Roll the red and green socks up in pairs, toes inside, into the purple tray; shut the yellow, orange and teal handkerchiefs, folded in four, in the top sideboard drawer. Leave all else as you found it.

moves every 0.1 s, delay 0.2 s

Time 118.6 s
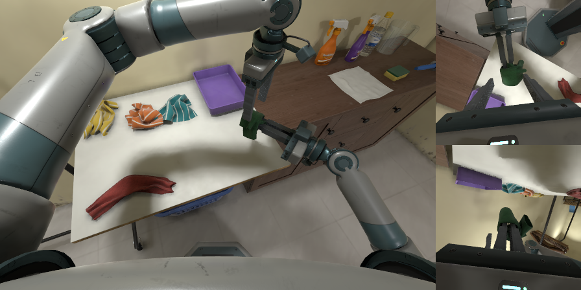C556 R524615354417500556444500417008e615640242 L523605355500600500444500417083e439551346 E500556

L497518501
L498518500
L499517499
L499517498500500500491
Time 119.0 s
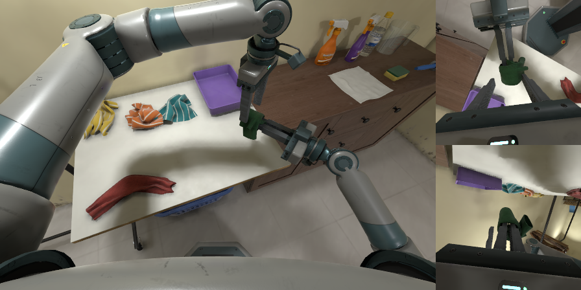C556 R524615354417500556444500417008e615640242 L522611357500600499444499417076e438555346 E500556

L499517498
L499517498500500500495e498509499
L498515497e497507499
L498511497
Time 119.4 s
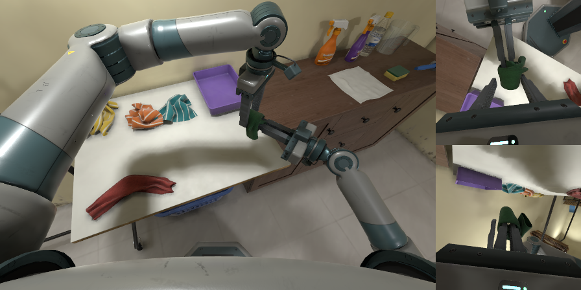C556 R524615354417500557443500417008e615640242 L522618357500600499444499417062e438559346 E500556

L498506497
R499499499
hold
hold
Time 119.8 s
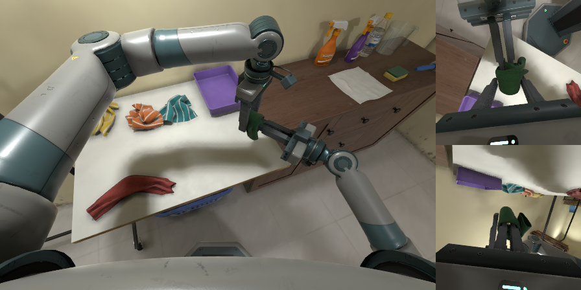C556 R524616354417500557443500417008e615640242 L522622356500600499444499417062e438561346 E500556

L499499499501500500493
L499499499501500500486
hold
L499499499500500499493
hold
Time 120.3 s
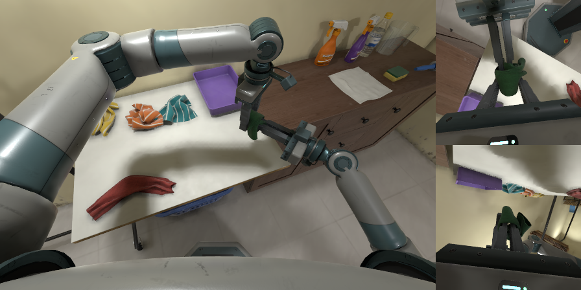C556 R524616354418500557443500418008e615640242 L521622356500600500444500417048e437561346 E500556

L499499500501500499492
L498499500501500500500
L498499499501500500490
hold
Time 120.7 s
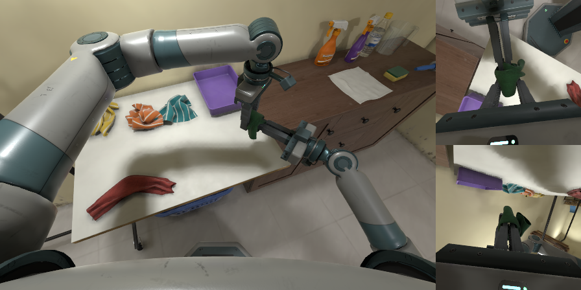C556 R524616354418500557443500418005e615640242 L521622356501600500444500417038e437561346 E500556

hold
hold
L499499500500500500492
hold
hold
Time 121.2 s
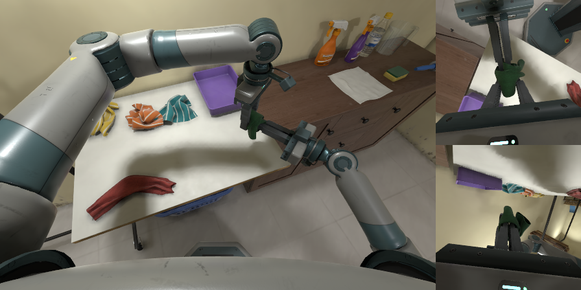C556 R524616354418500557443500418004e614640242 L521622356500600500444500417035e437561346 E500556

hold
L501499499
hold
R497499496
R499499496
R500499495
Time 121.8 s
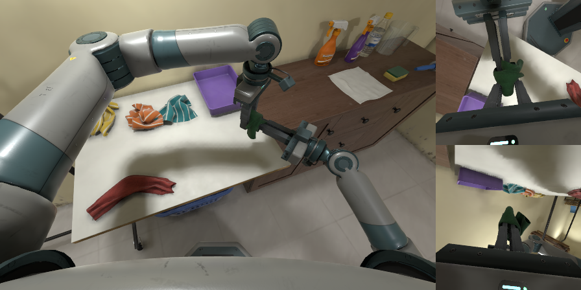C556 R525616354418500557443500418007e615640242 L521622356500600500444500417029e436561346 E500556

R500499495500498501500
R500499496 L501499499500500499497
R501499496 L500499499500500500496
R501499496
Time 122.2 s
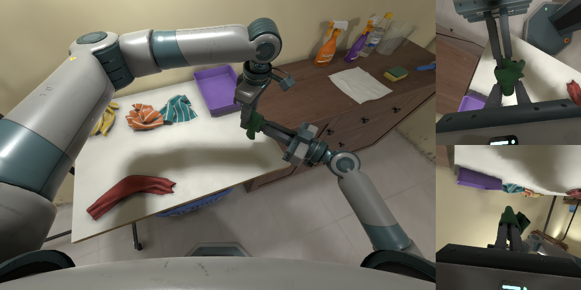C556 R525616353417500556444500417008e615640241 L521622356500600500444500417025e437561346 E500556

R501499496 L499499499501500500503
R502498497
hold
L499499499
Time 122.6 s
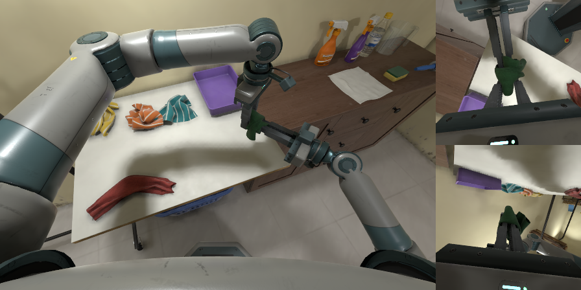C556 R526616352417500556444500417008e616639240 L521622356500600501443501418027e437561346 E500556

R499499499
hold
R499499499500500500506 L499499499500500500497
hold
R500499499500500500505 L499499499500500500497
hold
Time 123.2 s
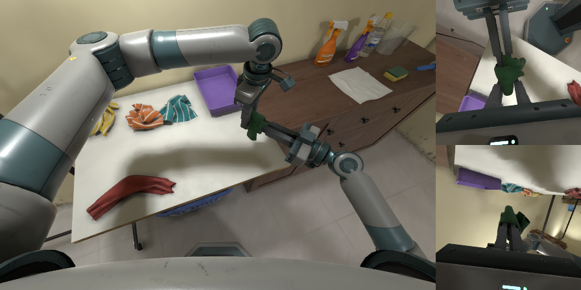C556 R527616352417500556444500417014e616639240 L521622356500600501444501417024e437561346 E500556

L499499499499500500497
R499499499500501499503
hold
L499499498
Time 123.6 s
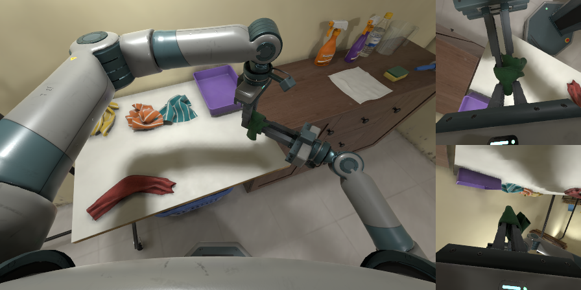C556 R527616352417500556444500417013e616639240 L521622356500600500444500417018e437561346 E500556

hold
hold
L499499499500500500505
hold
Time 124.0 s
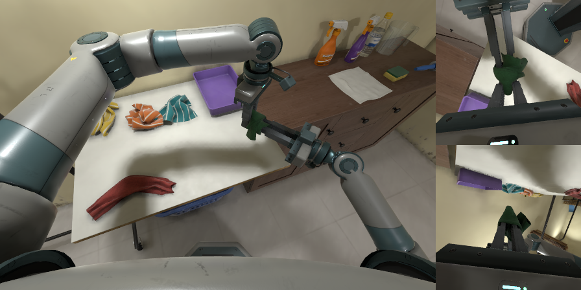C556 R527616352417500556444500417016e617639240 L521622356500600500444500417018e437561346 E500556

L499499499500500500497
hold
hold
L499499499500500500497
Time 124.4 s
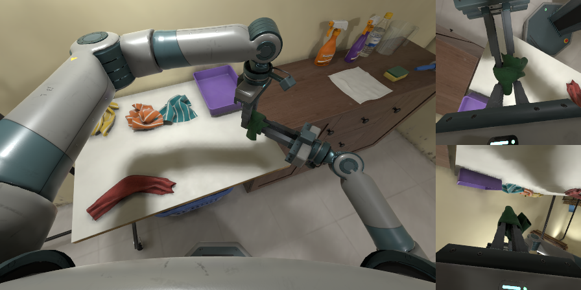C556 R527616352417500556444500417016e617639240 L521622356500600500444500417020e437561346 E500556

R500499499
R501499498
R502499497
R502499496
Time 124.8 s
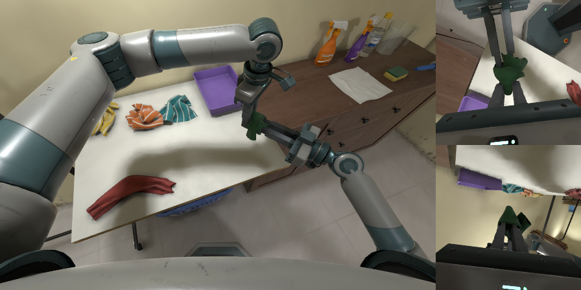C556 R527616352417500556444500417016e617639239 L521622356500600500444500417017e437561346 E500556

R502499496
R502499497501500501500 L499499499501500500505
R503499497
R503499497 L499499499500500500497
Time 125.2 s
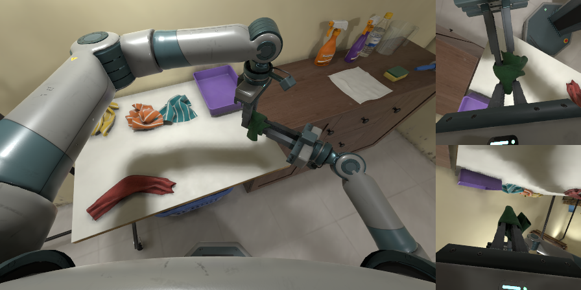C556 R528616351417500556444500417016e617638238 L521622356500600500444500417017e437561346 E500556

R502499497
hold
R500499498
hold
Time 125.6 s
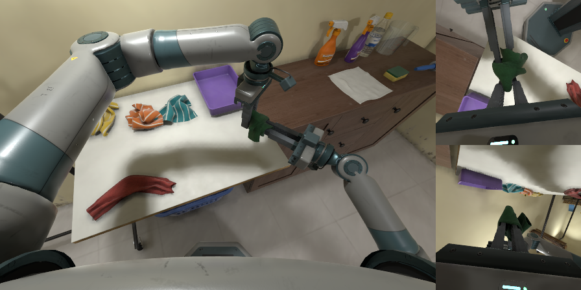C556 R529616350417499556444500417016e617638237 L521622356500600500444500417020e437561346 E500556

hold
R499499499
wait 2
R499499499500499500496 L499499498501499499508
R499499499500499500493 L500499498501499499510
L500499497
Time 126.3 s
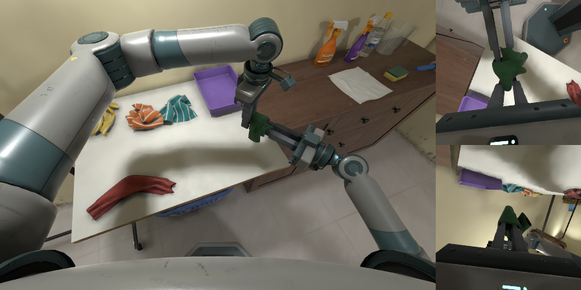C556 R529616350417499556444500417012e617638237 L521622356500600500444500417027e437561346 E500556

R499499499500500499497 L501499498
L501499497
L501499498
R498498500 L501499497
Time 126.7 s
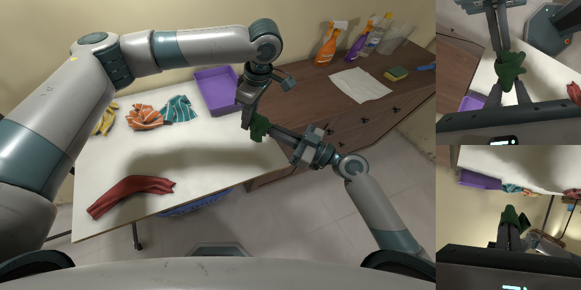C556 R529616350417500556444500417004e618638237 L522622355500600500444501417030e437561346 E500556

L501499498
R498499499500500500490 L501499498
R499499499
hold
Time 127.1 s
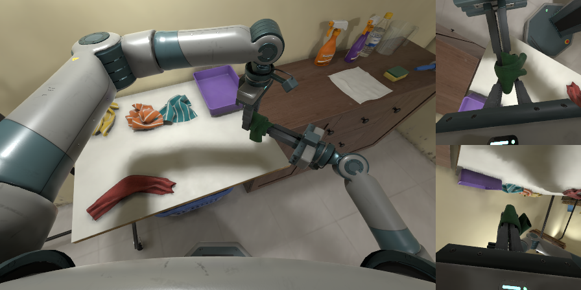C556 R529616350417500556444500417004e618638238 L522622355500600500444501417030e438561346 E500556

hold
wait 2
L499499499500500500490
L499499499500500500490
L499499499500500500490
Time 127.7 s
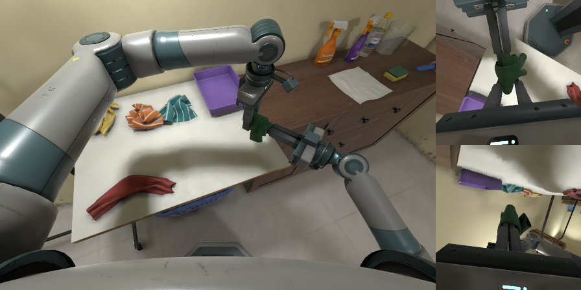C556 R529616350417500556444500417004e618638237 L523622355500600500444501417020e438561346 E500556

L499499499500500500490
L499499499500500500495
L499498499500500500495
L499498499500500500495
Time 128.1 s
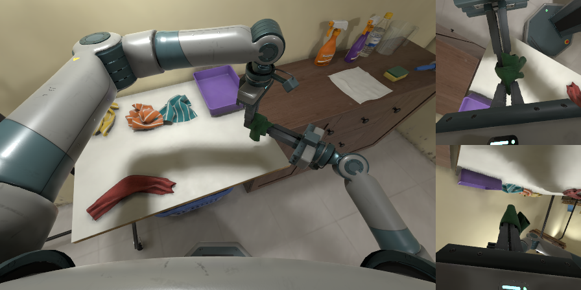C556 R529616350417500556444500417004e618638238 L523622355500600500444500417009e438561346 E500556

hold
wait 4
R498499500
R496499500
R495499501
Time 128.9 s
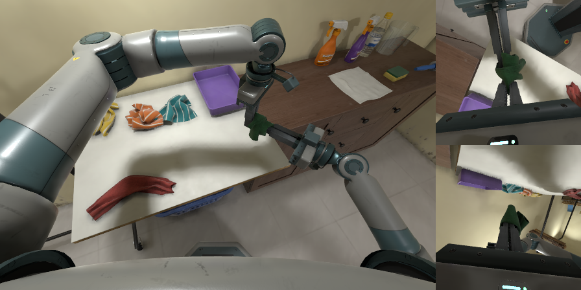C556 R529616350417500556444500417004e618638238 L523622355500600500444500417006e438561346 E500556

R495499501
R496499501
R496499501
R495499502
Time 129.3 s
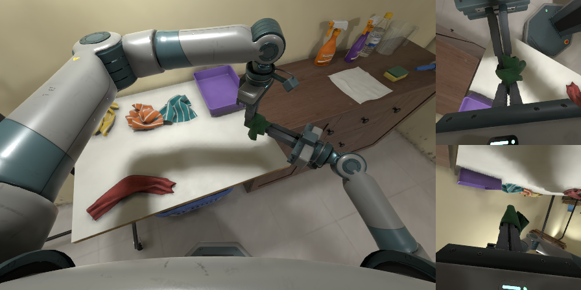C556 R528616351417500556444500417004e617638239 L522622355500600500444500417006e438561346 E500556

R495499502
R495499502
R495499501
R495499501 L500499498
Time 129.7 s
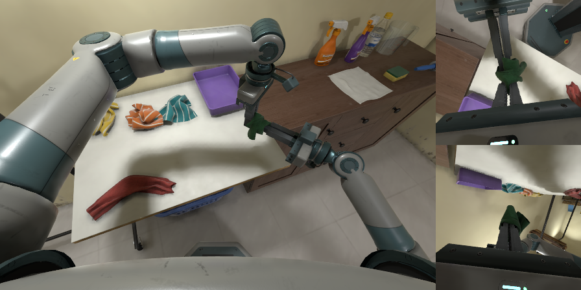C556 R527616352417500556444500417004e617639240 L522622355500600500444500417006e438561346 E500556

hold
hold
hold
R498499499 L498498500500501499540
R498499499500500501500 L495495502500501499540
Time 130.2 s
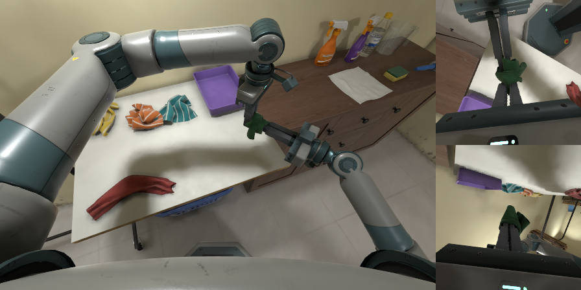C556 R526616352417500556444500417004e616639240 L522622355500600500444500417006e438561346 E500556

R499498498501500502500 L491488504500501499540
R500498498502501503500 L489480505500500499540
R501498498503501503500 L490475505500500500533
R500498498503501503500 L491474504500500500506
